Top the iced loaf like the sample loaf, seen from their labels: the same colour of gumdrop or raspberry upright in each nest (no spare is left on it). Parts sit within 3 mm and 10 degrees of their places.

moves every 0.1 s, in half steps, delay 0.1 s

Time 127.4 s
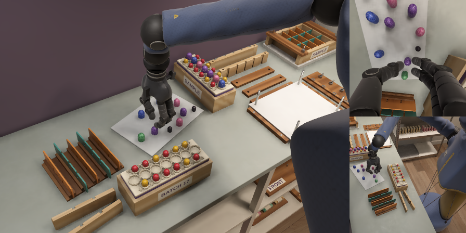C544 R487698455500600500571500430017t500479677i515519678m485520678e587574423

R499530498i500504500e492518507
R499530498
R500526496
R501522497
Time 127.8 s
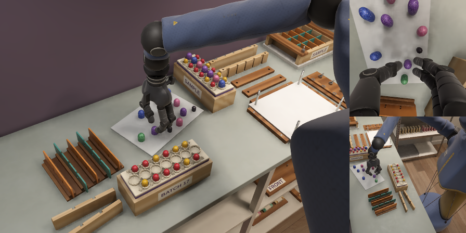C544 R487704455500600500571500430026t500475677i515523678m485524678e586577424

R499514498
R499506498
R499502498
hold
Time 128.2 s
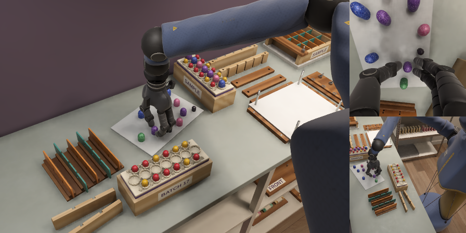C544 R487708455500600500571500430026t500475677i515524678m485524678e585579425

hold
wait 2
R498496497t500509500i500492500m500491500
Rt500503499i500499499m500498499
Rt500506498i500496499m500495499
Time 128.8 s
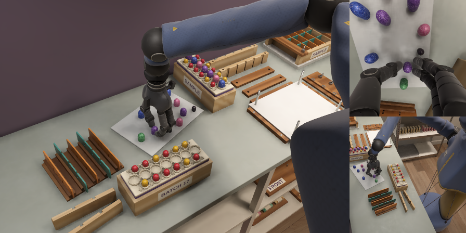C544 R487708455500600500571500430020t500478677i515521678m485521679e585579425

Rt500501499i500495500m500499499
Rt500499500i500497501m500499500
Ri500496501
Rt500501500i500500499
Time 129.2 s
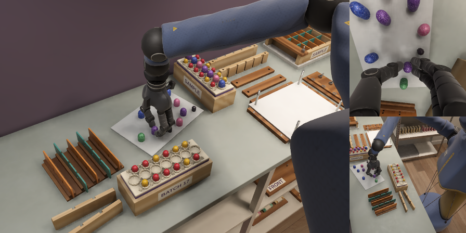C544 R487708455500600500571500430018t500479676i515517678m485521678e585579425

Rt500504499i500498499m500497499
Rt500506498i500497498m500495498
Ri500497499
hold
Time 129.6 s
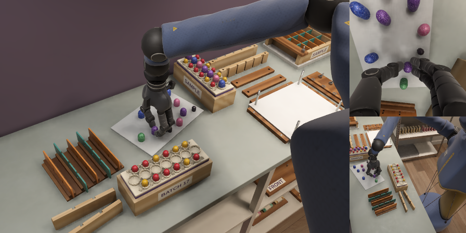C544 R487708455500600500571500430015t500480676i515515677m485520678e585579425

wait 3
Rm500495499
hold
hold
R498494497
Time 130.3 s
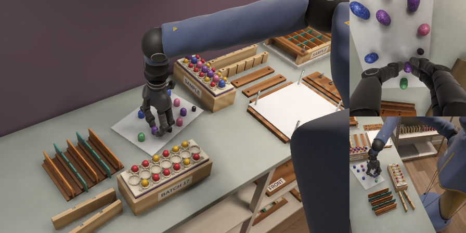C544 R487708455500600500571500430014t500480676i515513676m485520678e585579425

R498488497
R499478498
R498466497
R498446492
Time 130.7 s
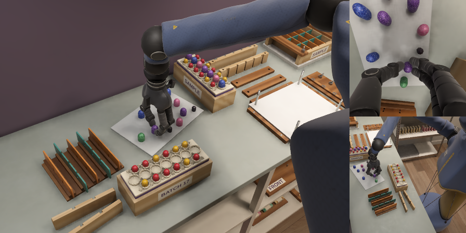C544 R487706455500600500571500430014t500480676i515513676m485520678e586578425

R495430484
R492416466500498500500
R489412444500496500500e502446471
R485420421500496500500e499446470
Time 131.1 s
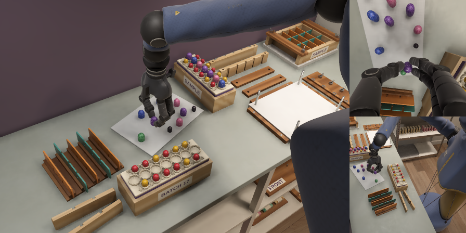C544 R487692451499600500572500430014t500480676i515513676m485520678e588570421

R480434405499496498500
R478452393499494498500
R476470387499494498500
R477484384497494499500
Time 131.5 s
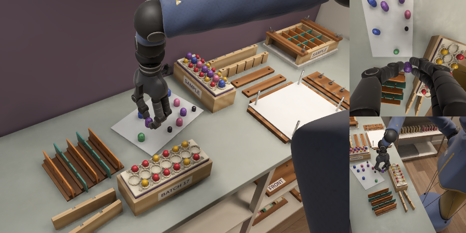C544 R483677431500600501574501433014t500480676i515513676m485520678e588559415

R477492384497494499500e481490490
R479498392e475492489
R480500401498496501500
R481506414
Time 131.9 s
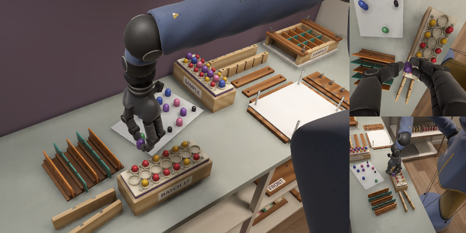C544 R479675410500600501577501436014t500480676i515513676m485520678e584555412

R486512432499498498500
R490520450
R493526467
R495524484t500503499m500494498
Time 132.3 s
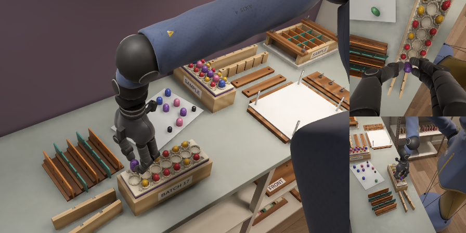C544 R476677393500600501578500437014t500480676i515513676m485520678e578556411

R497516495498500501500
R498506497
hold
R499498498
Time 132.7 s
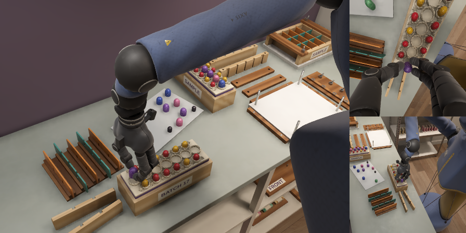C544 R475682390500600500578500437014t500480676i515513676m485520678e577559413

hold
hold
hold
R499506498
R502514499
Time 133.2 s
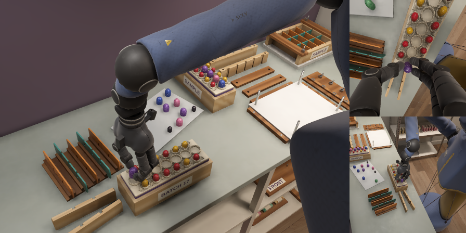C544 R475682390500600500578500437014t500480676i515513676m485520678e577559413

R502518499
R500516500
R499510498
R499506498e497500499
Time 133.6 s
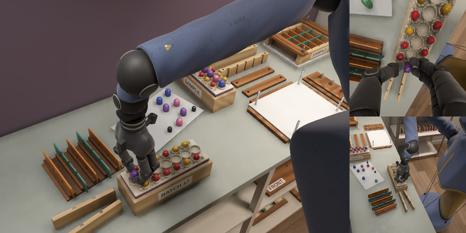C544 R476686390500600500578500437014t500480676i515513676m485520678e576562414

Re497498499
R498498497
hold
hold
hold
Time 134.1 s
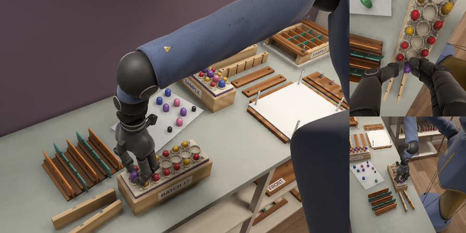C544 R476687390500600500578500437013t500480676i515513676m485520678e576561414

Rt500502500m500497499
Rt500501500m500499500
Rt500499500i500502500m500502500
Rt500498500
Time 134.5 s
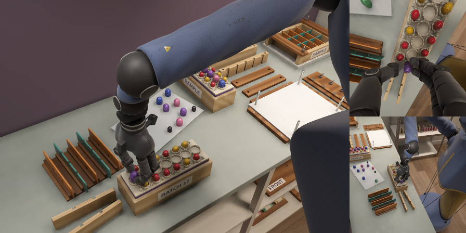C544 R476687390500600500578500437014t500480676i515513676m485520678e576561414

hold
hold
Ri500504501
Ri500505501
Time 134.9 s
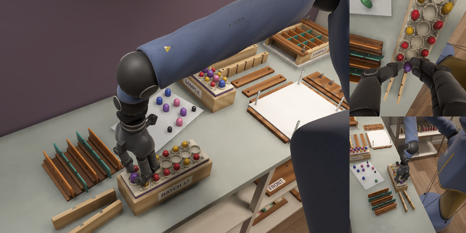C544 R476687390500600500578500437018t500478676i515515677m485522678e576561414

Ri500505501
Rt500499500i500504501
hold
hold
hold
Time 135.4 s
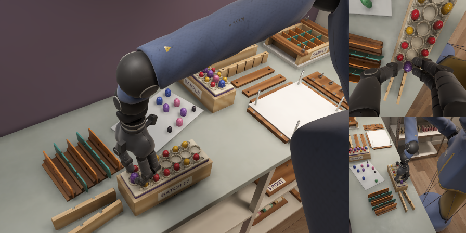C544 R476687390500600500578500437022t500477676i515521678m485522678e576561414

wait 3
R499484498
R498468501
R497454515
R498450536
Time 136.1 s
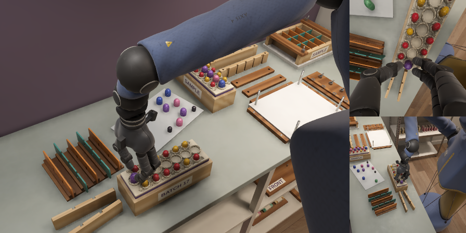C544 R476682391500600500578500437022t500477676i515521678m485522678e577559413

R498462568
R496478597e513496499
R496490613e506502503
R496496618e501508506
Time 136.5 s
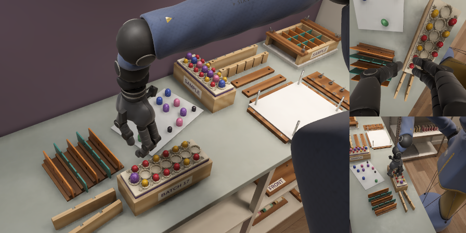C544 R476676405500600499578500437022t500477676i515521678m485522678e581556412

R495500616e495514507
R495502616e488516507
R495504616e482518508
R495510616e474522508
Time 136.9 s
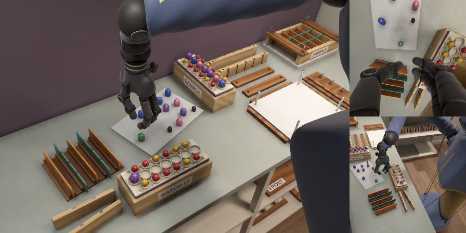C544 R475676432500600499578499437022t500477676i515521678m485522678e580558413

R496520613
R497528610
R497538599
R497546583
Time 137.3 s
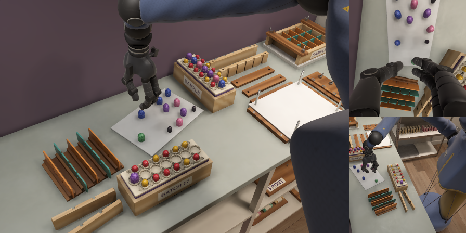C544 R474681460500600499578499437022t500477676i515521678m485522678e573564415

R496550562
R495550544
R497546527
R498540513
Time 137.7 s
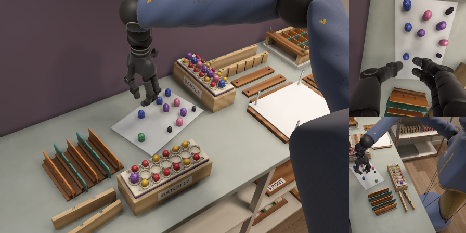C544 R474692474500600499578499437022t500477676i515521678m485522678e567574418

R498528504
R497516499
R498508497
hold
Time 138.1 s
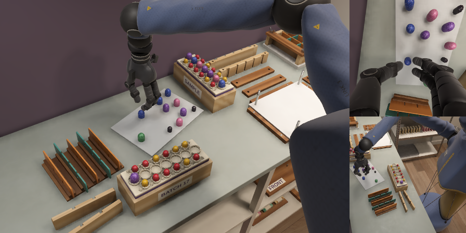C544 R474698475500600499578500437022t500477676i515521678m485522678e566578420

hold
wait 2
R499510498t500498500i500502500m500502500
R499522498
R501530497i500502500
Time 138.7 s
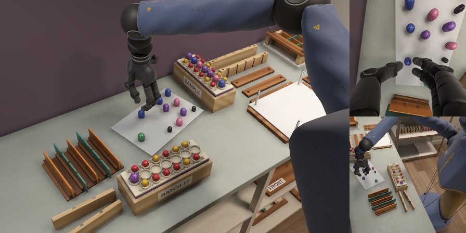C544 R474699475500600500578500437022t500477676i515521678m485522678e566579421

R501530497
R499526498
R498520497
R498514497
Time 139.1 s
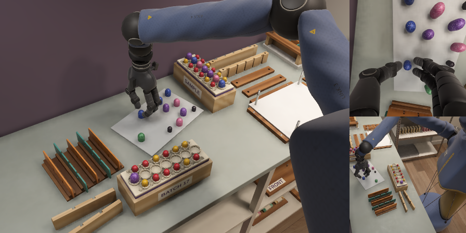C544 R474706475500600500578500437026t500475676i515523678m485524678e566583422

R499506498
R499502498
hold
hold
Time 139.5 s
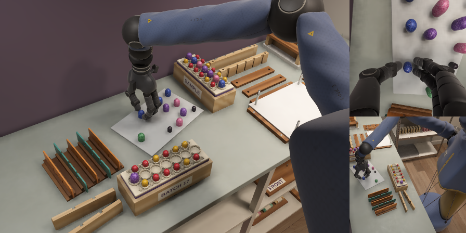C544 R474708475500600500578500437026t500475676i515523678m485524678e566585423

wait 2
Rt500508500i500492500m500491500
Rt500501500i500499500m500499500
Rt500504499i500496499m500496499
Rt500499500i500495500m500499500
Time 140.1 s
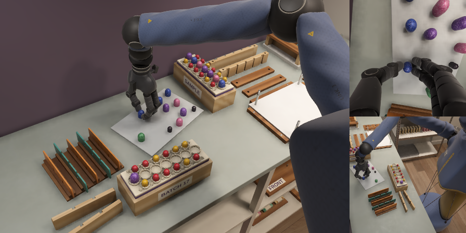C544 R474708475500600500578500437019t500478676i515520678m485521678e566585423

Ri500495500m500499500
hold
Rt500501500i500500499m500498500
R498498497t500504499i500499499m500496499
Rt500506498i500498499m500495498
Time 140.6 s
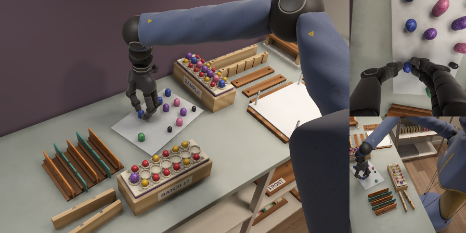C544 R474708475500600500578500437017t500478676i515515678m485520678e566585423

hold
Ri500497499m500495498
hold
hold
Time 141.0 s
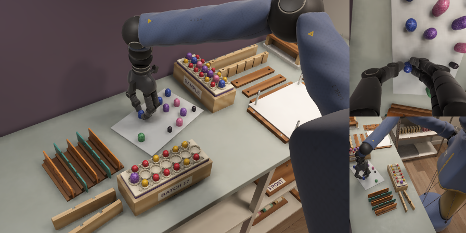C544 R474708475500600500578500437014t500480676i515514677m485520678e566585423

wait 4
R499492498
R499488498
R498478497
R500466496e495482491
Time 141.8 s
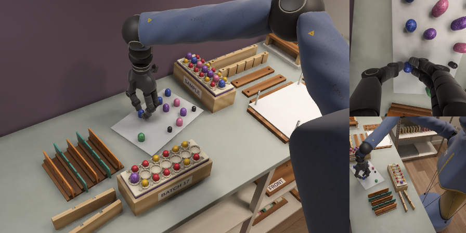C544 R474707475500600500578500437013t500480676i515512676m485520678e566584423

R499446491
R501430481
R503420461
R506416439
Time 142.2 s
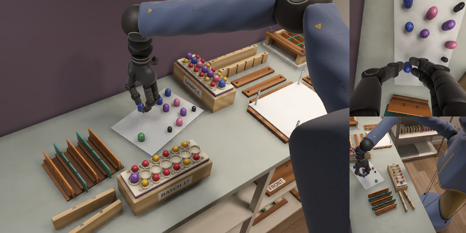C544 R474697473500600500578500437013t500480676i515512676m485520678e568577420

R507422415
R509436400
R511454390e538460485
R510470386e532468488
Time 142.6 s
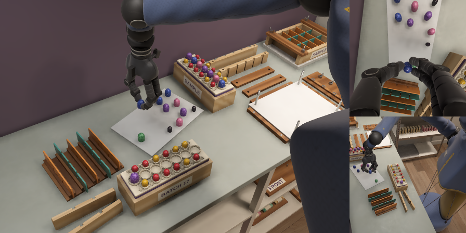C544 R476680456500600501578501437013t500480676i515512676m485520678e577564416

R510480381e530478492
R511488378e526486497
R512494380e520490498
R510498381e513494499
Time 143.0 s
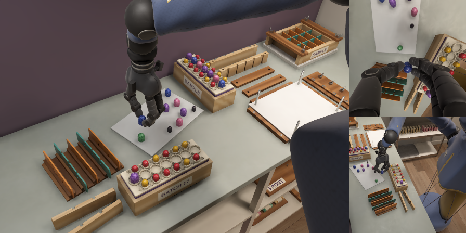C544 R479676434500600501578501437013t500480676i515512676m485520678e584557413

R508500389e509498499
R507502399e504500500
R507506413
R506512427
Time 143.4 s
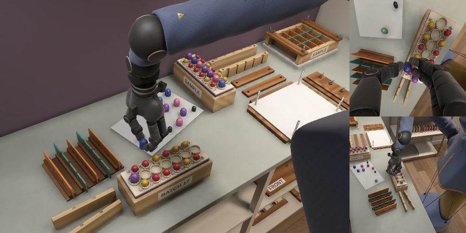C544 R482675407500600501578501437013t500480676i515512676m485520678e587555412

R502522448
R502528467
R501524481
R499516491
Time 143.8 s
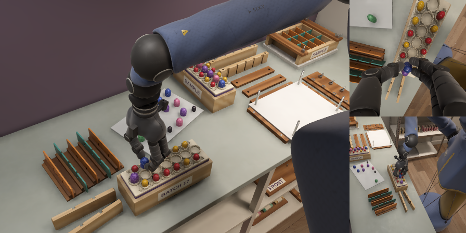C544 R483679396500600500578500437013t500480676i515512676m485520678e585557413

R498506497
hold
hold
hold
hold
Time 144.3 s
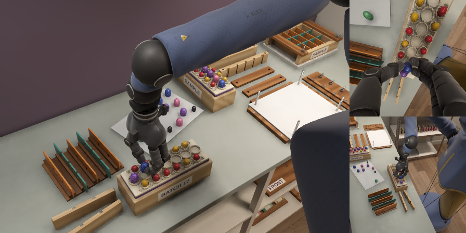C544 R483682395500600500578500437013t500480676i515512676m485520678e585559414

R499506498
R499514498
R499518498
R499514498
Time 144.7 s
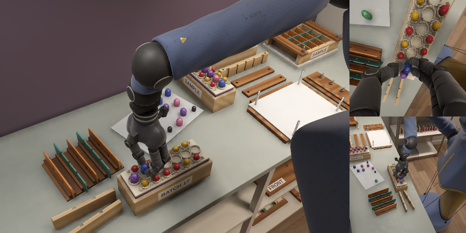C544 R483684395500600500578500437013t500480676i515512676m485520678e584560415

R499510498
R499506498
hold
hold
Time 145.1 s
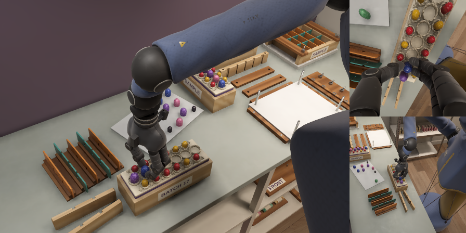C544 R483687395500600500578500437013t500480676i515512676m485520678e584562416

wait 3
Rt500502500m500497499
Rt500499500m500499500
Rt500498500i500502500m500502500
hold
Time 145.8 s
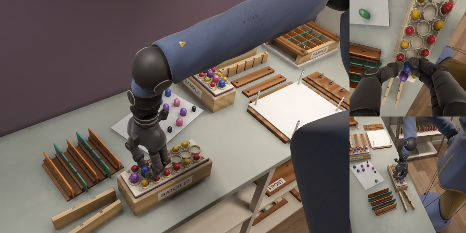C544 R483687395500600500578500437014t500480676i515512676m485520678e584562416

Ri500504501
Ri500506501
Ri500506501
Rt500499501i500505501
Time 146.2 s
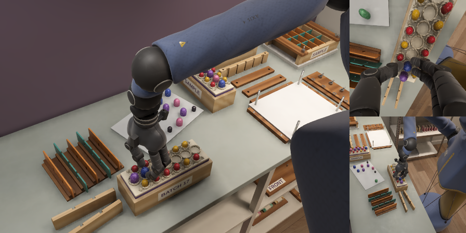C544 R483687395500600500578500437018t500478676i515516677m485521678e584562416

Ri500503501
hold
hold
R499484498i500501500
R501470502e510480490
